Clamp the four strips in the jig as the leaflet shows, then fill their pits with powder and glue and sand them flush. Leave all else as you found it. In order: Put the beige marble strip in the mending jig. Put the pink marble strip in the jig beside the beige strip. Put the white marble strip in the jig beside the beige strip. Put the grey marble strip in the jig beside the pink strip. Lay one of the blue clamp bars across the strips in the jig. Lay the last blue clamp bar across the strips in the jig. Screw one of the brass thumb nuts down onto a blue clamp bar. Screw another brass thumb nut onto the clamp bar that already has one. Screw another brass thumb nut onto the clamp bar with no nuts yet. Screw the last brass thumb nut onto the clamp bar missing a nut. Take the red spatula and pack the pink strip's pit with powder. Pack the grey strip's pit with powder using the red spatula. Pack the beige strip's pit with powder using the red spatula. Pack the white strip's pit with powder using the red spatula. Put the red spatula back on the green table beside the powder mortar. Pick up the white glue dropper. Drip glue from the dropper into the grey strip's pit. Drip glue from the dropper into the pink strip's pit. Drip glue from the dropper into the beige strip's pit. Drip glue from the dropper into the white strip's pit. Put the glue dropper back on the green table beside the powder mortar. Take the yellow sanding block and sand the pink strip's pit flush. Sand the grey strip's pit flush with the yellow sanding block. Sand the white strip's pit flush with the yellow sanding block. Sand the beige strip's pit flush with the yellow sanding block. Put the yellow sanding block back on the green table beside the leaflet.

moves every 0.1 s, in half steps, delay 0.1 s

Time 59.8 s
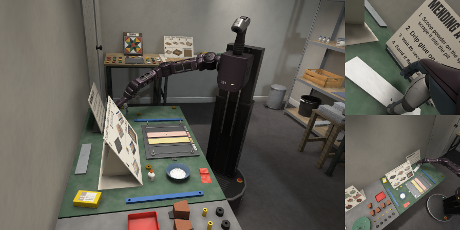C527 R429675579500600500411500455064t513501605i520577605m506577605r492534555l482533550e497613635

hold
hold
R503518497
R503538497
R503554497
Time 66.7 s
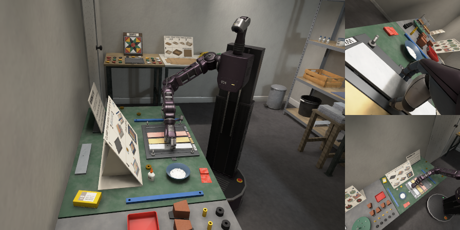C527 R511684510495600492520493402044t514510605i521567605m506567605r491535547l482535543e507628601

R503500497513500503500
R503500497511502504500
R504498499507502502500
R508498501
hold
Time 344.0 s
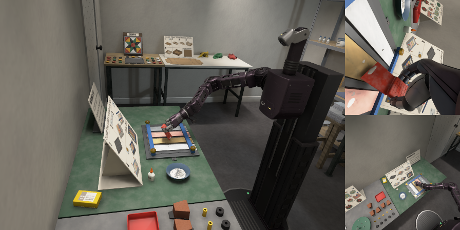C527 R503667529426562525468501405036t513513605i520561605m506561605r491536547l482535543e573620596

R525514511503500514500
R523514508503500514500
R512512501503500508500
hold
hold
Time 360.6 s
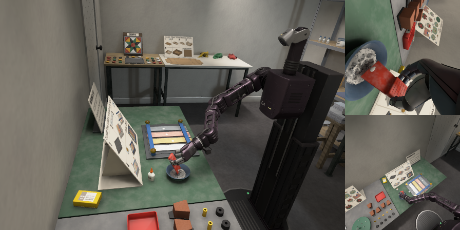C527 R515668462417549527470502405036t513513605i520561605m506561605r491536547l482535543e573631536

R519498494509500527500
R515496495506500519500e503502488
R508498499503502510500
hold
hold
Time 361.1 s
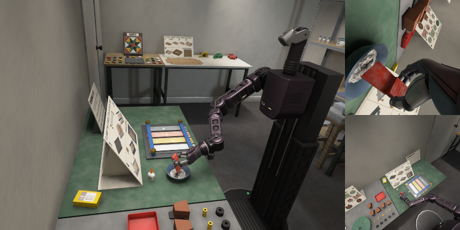C527 R518668461411535530469502405036t513513605i520561605m506561605r491536547l482535543e575632534

hold
hold
R500498500
R498496500499500494500
R494492501497500488500
R489488505494500481500
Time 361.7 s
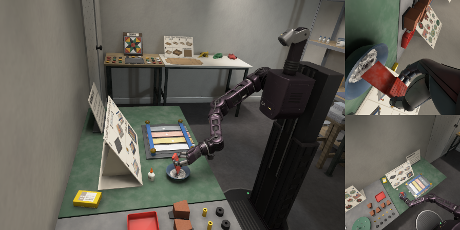C527 R517667461412537530469502405036t513513605i520561605m506561605r491536547l482535543e575632534

R485486506493500475500
R483486506491500473500
R485486505491500475500
R490488503492500481500
R494490501495500487500
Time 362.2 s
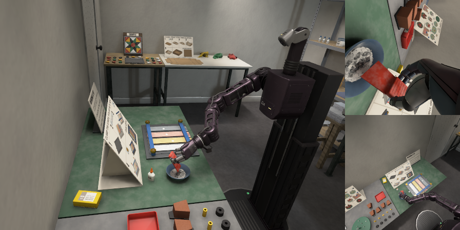C527 R514665462421556527469502405036t513513605i520561605m506561605r491536547l482535543e571628537

R498494500497500492500
hold
hold
R498488504498500496500
R497480506495502487500
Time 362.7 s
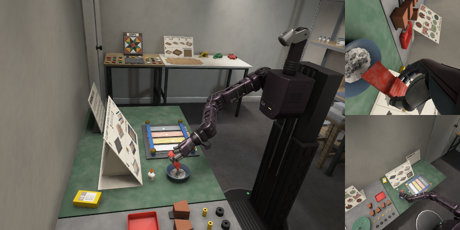C527 R513664463426562525469501405036t513513605i520561605m506561605r491536547l482535543e570626538

R510478505492512481500
R524484503490522479500
R534490500488528479500e497486486
R536494500488532479500e493474487
R536496502488532479500e491470487
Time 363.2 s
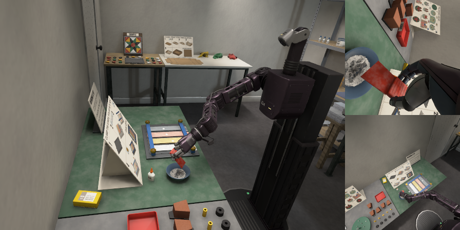C527 R516661464439574528458500409036t513513605i520561605m506561605r491536547l482535543e569624537

R536498502488532479500e493470491
R536498504486532480500e491470489
R538500504486532480500e492472495
R540504504484532482500e492474495
R540506504482532482500e494480499
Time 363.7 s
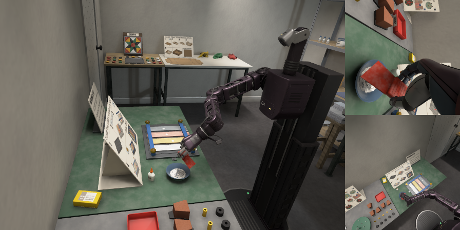C527 R527661465465588532432500427036t513513605i520561605m506561605r491536547l482535543e567615535

R540510506482532484500e494482501
R538510506482532484500e496486504
R538512506479532486500e495490506
R538514506479532488500e495488506
R540518506479530488500e493484505
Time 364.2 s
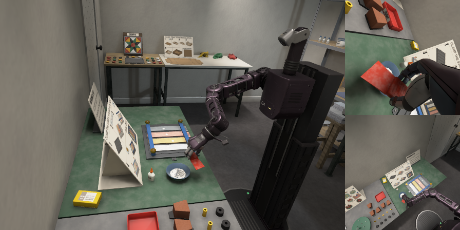C527 R536664466484596524415499447036t513513605i520561605m506561605r491536547l482535543e566613535

R540518504479530490500e496488504
R540518506477532490500e496488504
R540520506477532490500e496488504
R540522506477532492500e498494504
R538526506478530496500e500502504
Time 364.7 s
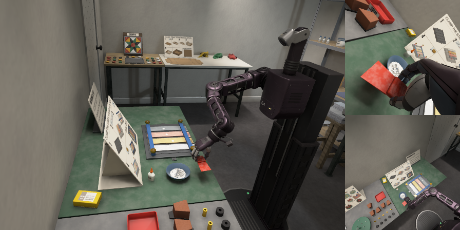C527 R546669467497600507404500472036t513513605i520561605m506561605r491536547l482535543e564609537

R530540505482524496500e504518500
R522554502486518497500
R512554501
R504544500
R502526500e510528501
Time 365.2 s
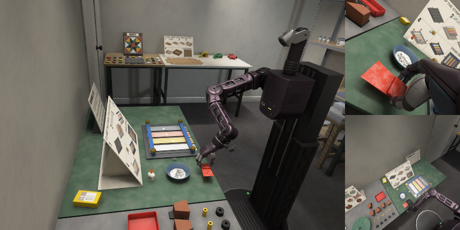C527 R553681468501600493400500491036t513513605i520561605m506561605r491536547l482535543e566616537

Re506516503
hold
hold
R500506498504500502500
R500512500510498503500e507512489
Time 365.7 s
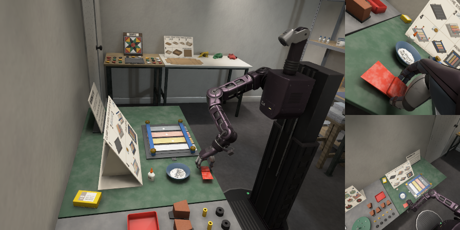C527 R553684468500600494400500491036t513513605i520561605m506561605r491536547l482535543e567619537

R500514500512496501500
R498514500512496501500
R500514500
R502512500e506512497
R502506500e506514503
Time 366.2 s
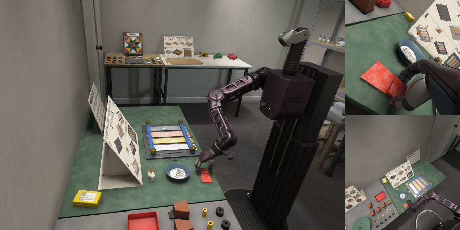C527 R552688468499600502401500488036t513513605i520561605m506561605r491536547l482535543e569621534

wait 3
Rt502521496i499491499m499490497
R500500500t501500500i500499500m500499500
Rt500498500i500502500m500502500
R502498500t500496500i500504500m500504500
R502498500t499492499i500510500m500511500r500500501l500500501
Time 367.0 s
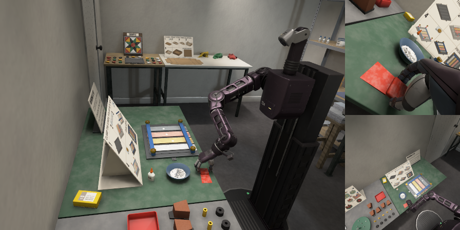C527 R552688468499600502401499488040t514510605i520562606m506562605r491536547l482535543e569622535

Rt499491499i500512500m500512500r500498505l501497503
Rt499496500i500507500m500508500r500499504l500499503
Rm500502500r500499506l501498503
Rt500502500l500500504
R502488498t500502500r500499504e494482495
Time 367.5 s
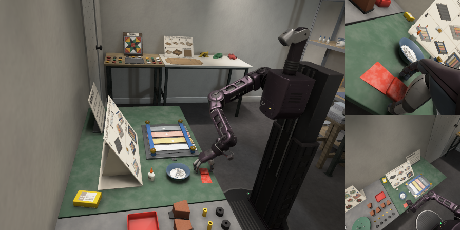C527 R552688468499600502401500488058t513503604i520574606m506574605r491534552l482533546e569622535

R502470500r500500502e485456492
R502444500l501500501e479432490
R502424500502500500500r500500501l501500501e479416492
R502422500e485418490
R502438500e491436493
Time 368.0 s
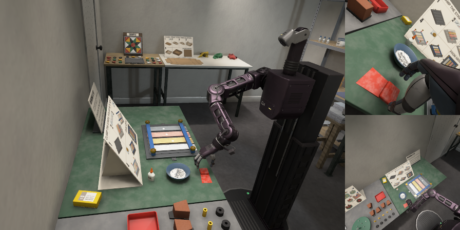C527 R552678468499600502401499488056t513505604i520574606m506573605r491534555l482533549e566610533

R502462500e494458499
R500482500
hold
hold
R502500498
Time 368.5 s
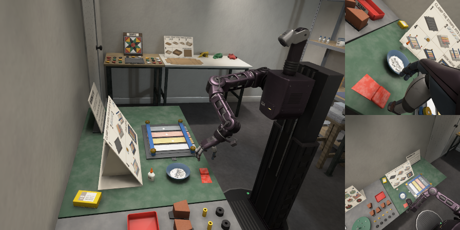C527 R552669468499600502401499488056t513505604i520574606m506573605r491534556l482533550e564600533

B500501500
B501508495
B504520485
B507534474
B510546466
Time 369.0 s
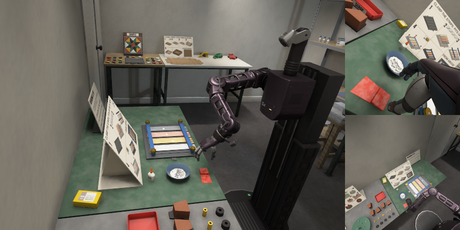C527 R550669465499600502400499492056t513505604i520574606m506573605r491534556l482533550e565601528

B512555460
B513560456
B514561454
B514558456
B512552461
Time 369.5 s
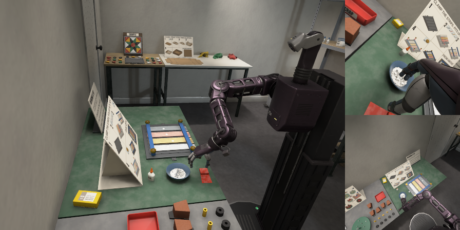C527 R542669453500600502400499506056t513505604i520574606m506573605r491534556l482533550e565601516

B509542469
B506530477
B503515488
hold
hold
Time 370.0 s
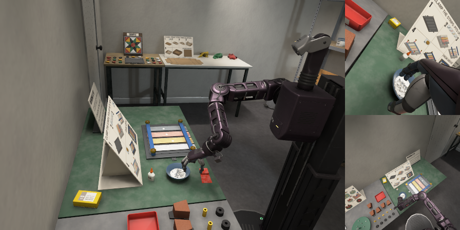C527 R535669446500600503401500515056t513505604i520574606m506573605r491534556l482533550e564600506

hold
hold
R499500496
R490498504494504501500
R481496509487508504500
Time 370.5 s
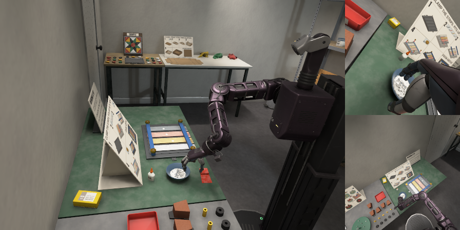C527 R535669447500600502401500515056t513505604i520574606m506573605r491534556l482533550e564601506

R466496516477512506500e503526544
R455496520471514507500e504532552
R447498525467516507500e505524554
R447500523465516510500
R445502521465518512500
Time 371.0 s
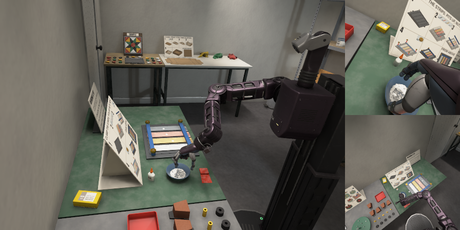C527 R524668451494598480404499527056t513505604i520574606m506573605r491534556l482533550e564605516

R445506521465518512500
R445510523466518514500
R445514523466518516500e512534526
R445520523466518516500
R446522519466518516500
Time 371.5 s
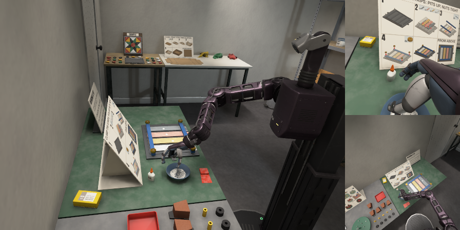C527 R507671456476584452410500543056t513505604i520574606m506573605r491534556l482533550e568615526

R450524518468518517500
R456524517472516517500
R466520514478512514500
R477512508486510510500
R490504502
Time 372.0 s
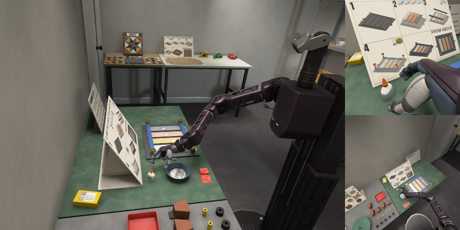C527 R496676461461568439416500554056t513505604i520574606m506573605r491534556l482533550e572626526

R498502498496502503500
hold
hold
hold
R495512485
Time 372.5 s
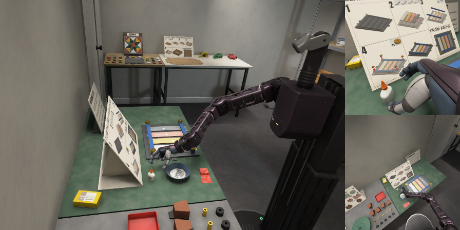C527 R496676461459567438416500555056t513505604i520574606m506573605r491534556l482533550e572627525

R485528472e498508452
R480538465
R478538463
R483530470
R491520479
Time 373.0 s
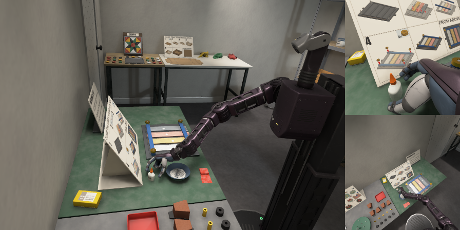C527 R491684453460567438416500555056t513505604i520574606m506573605r491534556l482533550e573629513

R496508490
hold
hold
Rt500506500i500496500m500495500
hold
Rm500495500
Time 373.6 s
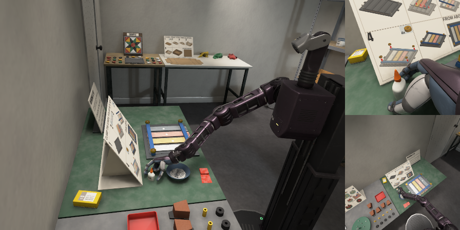C527 R490686452459567438416500555052t513507604i520572606m506571605r491534556l482533550e574630507

Rt500505500i500496500m500495500
Rt500504500i500496500m500495500
Rt500504500i500496500m500495500
Rt500504500i500494500m500495500
Rt500504500i500494500m500495500
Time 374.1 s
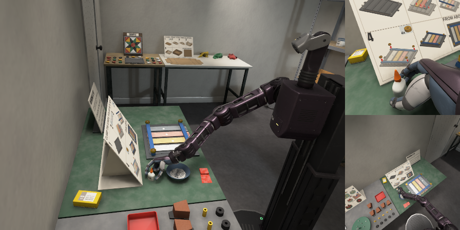C527 R490686452459567438416500555039t513513604i520566606m505564605r491534556l482533550e574630507

Rt500504500i500494500m500495500
Rt500504500i500493500m500495500
Rt500499500i500493500m499500500
Rm500501500
Rt500506499i499498499m500497499r500500499
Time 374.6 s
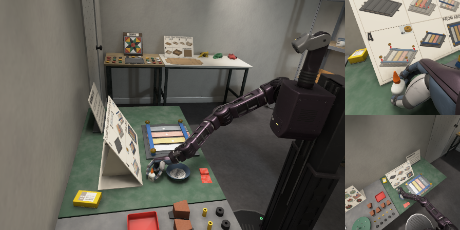C527 R490686452459567438416500555030t513516605i521558606m505559606r491534556l482533550e574630507

Rt501510499i499498499m500496499r500500497l500500498
Rm500496499
Ri499496499
Rt500507499r500500498l500500498
Rr500500498
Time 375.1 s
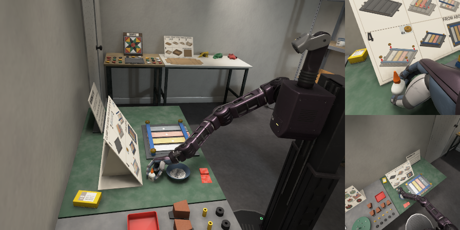C527 R490686452459567438416500555029t513517605i520558606m505558605r491534553l482533548e574630507

R502500500
Ri500496499r500501498l501501498
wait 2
R502484500e500502512
R502464500e498498525
R500444500
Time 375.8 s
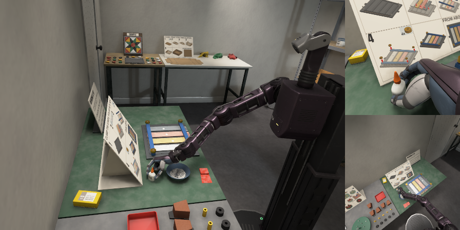C527 R490683452459567438416500555029t513517605i520558606m505558605r491535550l482534545e574630509

R502434500
R502442500
R502460498
R502478498
R502492498
